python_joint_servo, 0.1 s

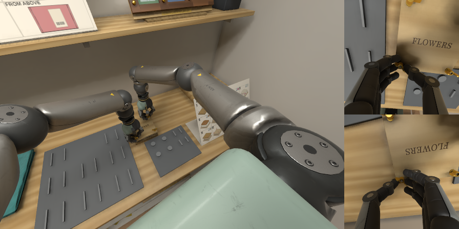R joints 85 19 -105 50 -74 7 43, 666 -214 71, 0 0 -100, 18 98 0, 12, tips 0 -16 145, 23 12 146, 0 14 147, -23 11 145. L joints 94 -12 -124 63 -60 18 -104, 557 -83 70, 0 0 -100, -5 -100 0, 11, tips 0 13 144, 23 -11 146, 0 -16 147, -23 -12 146. Torso joints 781. Base. Head -34 49. Camera 122 -46 705, 54 -37 -75, -56 -83 0
right.servo_j([1.480, 0.328, -1.830, 0.873, -1.286, 0.115, 0.757])
right.gripper.move(0.012)
right.move_thumb(0.000, -0.016, 0.145)
right.move_index(0.023, 0.012, 0.146)
right.move_middle(0.000, 0.014, 0.147)
right.move_ring(-0.023, 0.011, 0.145)
left.servo_j([1.641, -0.213, -2.163, 1.092, -1.044, 0.320, -1.818])
left.gripper.move(0.011)
left.move_thumb(0.000, 0.013, 0.144)
left.move_index(0.023, -0.011, 0.146)
left.move_middle(0.000, -0.016, 0.147)
left.move_ring(-0.023, -0.012, 0.146)
torso.move(0.781)
base.move(0.000, 0.000, 0.000)
head.move(-0.593, 0.850)

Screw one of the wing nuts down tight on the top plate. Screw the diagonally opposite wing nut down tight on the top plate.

right.servo_j([1.482, 0.329, -1.830, 0.877, -1.286, 0.117, 0.750])
right.gripper.move(0.000)
right.move_thumb(0.000, -0.011, 0.143)
right.move_index(0.023, 0.013, 0.146)
right.move_middle(0.000, 0.010, 0.145)
right.move_ring(-0.023, 0.012, 0.145)
left.servo_j([1.639, -0.213, -2.162, 1.091, -1.046, 0.319, -1.811])
left.gripper.move(0.000)
left.move_thumb(0.000, 0.012, 0.143)
left.move_middle(0.000, -0.011, 0.145)
left.move_ring(-0.023, -0.011, 0.146)
head.move(-0.591, 0.850)
